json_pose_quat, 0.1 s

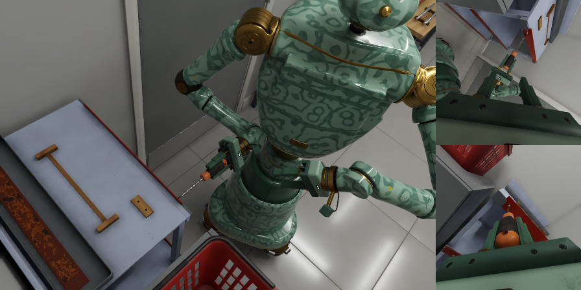R 310 -232 908, 91 -42 0, -21 -45 87, 32. L 333 -34 1036, -4 -80 -60, 7 -60 80, 50. Base. Camera 870 -167 1838, -58 -7 -81, -31 94 14
{"right": {"position": [0.310, -0.232, 0.908], "rotation": [0.478, 0.672, 0.216, 0.523], "gripper": 0.032}, "left": {"position": [0.333, -0.034, 1.036], "rotation": [0.445, 0.894, 0.022, -0.034], "gripper": 0.050}, "base": [0.000, 0.000, 0.000]}

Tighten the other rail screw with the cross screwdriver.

{"right": {"position": [0.316, -0.235, 0.908], "rotation": [0.326, 0.702, 0.023, 0.633], "gripper": 0.022}, "left": {"position": [0.334, -0.035, 1.036], "rotation": [0.445, 0.895, 0.022, -0.035]}}
